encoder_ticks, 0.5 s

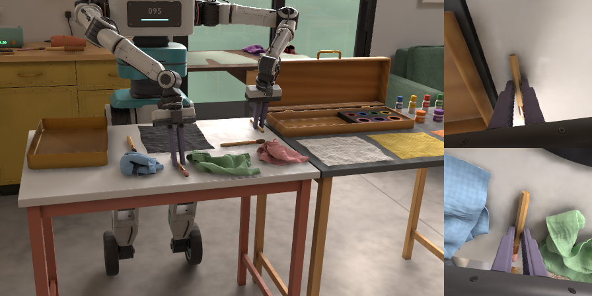R joints 86 -2 -120 49 -92 50 -127, 649 -8 18, 37 4 -93, -10 99 0, 14. L joints 87 70 -114 107 90 -76 36, 326 372 15, -26 1 -96, -1 -100 0, 14. Torso joints 389. Base. Camera 2111 -300 618, -90 27 -35, 27 96 3
3022,2020,680,2603,1003,2613,606,14,3035,2841,746,3261,3072,1178,2454,14,389,0,0,2048

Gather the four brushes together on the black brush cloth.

3072,2044,690,2667,1008,2641,629,11,3078,2852,782,3291,3099,1110,2464,10,389,0,0,2048
